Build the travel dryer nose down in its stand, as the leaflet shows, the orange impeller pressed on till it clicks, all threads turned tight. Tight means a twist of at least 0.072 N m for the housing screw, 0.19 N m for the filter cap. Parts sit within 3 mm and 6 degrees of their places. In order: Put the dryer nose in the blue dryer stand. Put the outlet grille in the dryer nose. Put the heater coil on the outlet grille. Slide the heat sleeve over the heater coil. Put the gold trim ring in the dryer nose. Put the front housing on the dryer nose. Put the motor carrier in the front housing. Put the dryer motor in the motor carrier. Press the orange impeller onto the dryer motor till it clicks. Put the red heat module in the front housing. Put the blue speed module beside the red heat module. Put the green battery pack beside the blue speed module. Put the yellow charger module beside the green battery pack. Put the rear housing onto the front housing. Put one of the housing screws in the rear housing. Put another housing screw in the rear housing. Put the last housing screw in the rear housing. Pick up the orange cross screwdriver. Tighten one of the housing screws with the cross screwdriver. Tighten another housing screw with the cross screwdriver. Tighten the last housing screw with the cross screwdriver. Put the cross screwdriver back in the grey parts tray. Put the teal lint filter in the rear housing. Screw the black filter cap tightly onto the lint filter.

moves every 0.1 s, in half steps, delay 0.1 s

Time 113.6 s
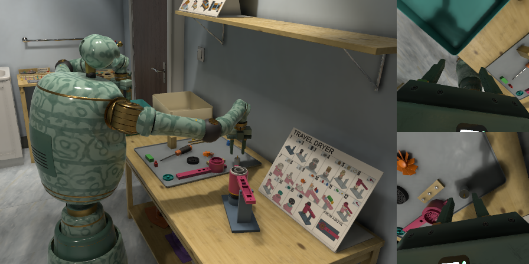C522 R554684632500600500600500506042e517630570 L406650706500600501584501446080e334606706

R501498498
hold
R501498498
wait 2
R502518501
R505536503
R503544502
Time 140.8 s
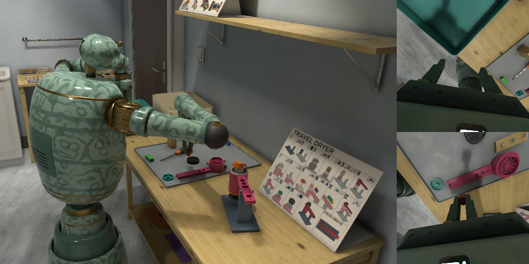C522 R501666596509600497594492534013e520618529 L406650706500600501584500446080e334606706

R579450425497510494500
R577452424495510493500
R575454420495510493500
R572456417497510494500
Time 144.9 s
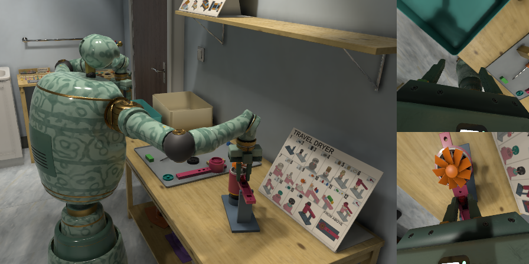C522 R547663533500600500600500510023e492609486 L406650706500600501584501446080e334606706

R500498500
R500490500
R500478500
R498468499e502504501
R500462500
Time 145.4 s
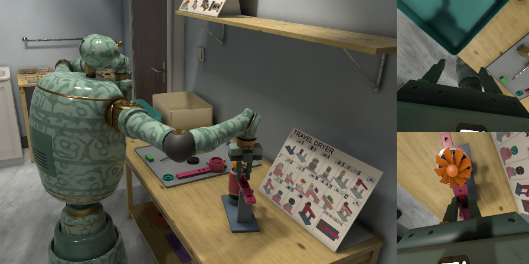C522 R547661533500600500600500510023e492609486 L406650706500600501584501446080e334606706

R510462510
R522468522500498500503
R538472538500494500500
R554476551500492500500
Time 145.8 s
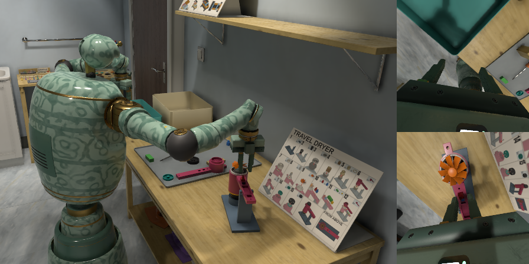C522 R549653535500600500599500510026e495609489 L406650706500600501584501446080e334606706

R561488562500490500500
R563502563500490500500
R556528555500492500500
R543546542499494497500
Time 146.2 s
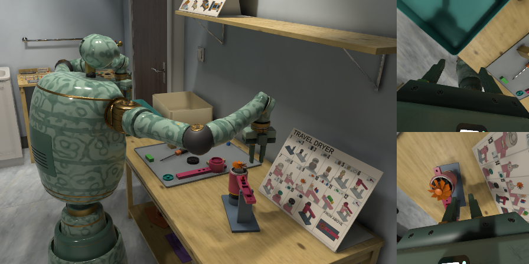C522 R561651547499600500599501517026e507610502 L406650706500600501584501446080e334606706

R526550526
R511542509
R502524501
hold
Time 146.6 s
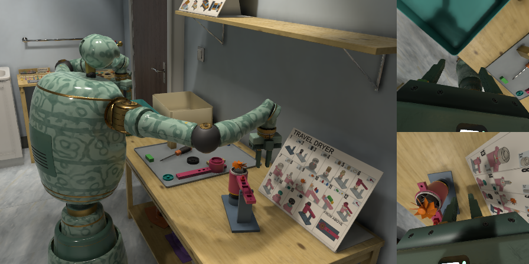C522 R568660553500600500598500520026e511612509 L406650706500600501584501446080e334606706

R500500500
hold
B500500501
B501502508
B504506520
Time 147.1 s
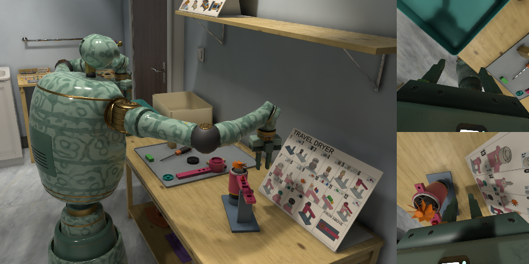C522 R568661553501600500598499520026e511612509 L406650706500600501584501446080e334606706

B507510535
B509514549
B510518561
B511520569
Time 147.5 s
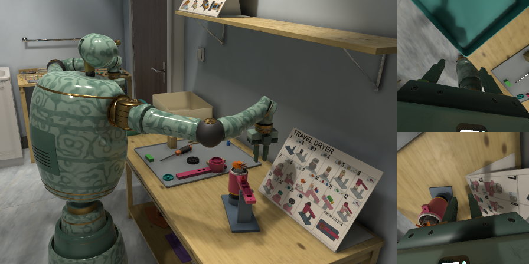C522 R568661580500600500595500531026e517612533 L389650713499600501590501456080e314606704

B512521573
B513522576
B512522574
B511520569
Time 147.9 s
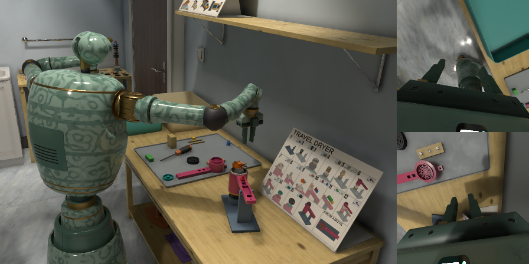C522 R561661622500600500588500548026e520612562 L361650719499600501596501474080e292606698

B510518561
B509515551
B507511538
B504506523
